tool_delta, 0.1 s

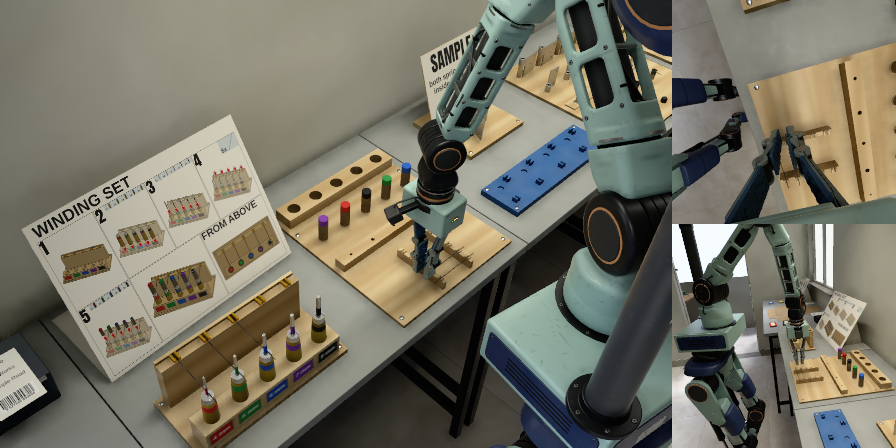R 173 992 910, 0 100 1, -68 -1 73, 12. Base. Camera 1049, 1 70 72, 100 -1 0

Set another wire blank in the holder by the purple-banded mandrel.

R500501508500500500500 B500500500
